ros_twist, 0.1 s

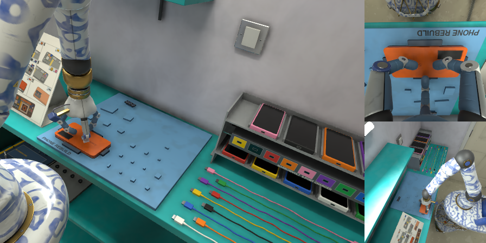R 395 108 840, 0 0 -100, 51 86 0, 33, tips 0 -25 132, 22 12 133, -21 12 133. Base. Camera -34 -390 1375, 76 30 -57, 47 -87 17

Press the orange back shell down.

twist: {linear: {x: -0.002, y: -0.001, z: -0.046}, angular: {x: 0.00, y: 0.00, z: 0.00}}
gripper: {position: 0.033}
thumb: {thumb_x: 0.000, thumb_y: 0.000, thumb_z: 0.000}
index: {index_x: 0.000, index_y: 0.000, index_z: 0.000}
middle: {middle_x: 0.000, middle_y: 0.000, middle_z: 0.000}
cmd_vel: {linear: {x: 0.000, y: 0.000}, angular: {z: 0.00}}
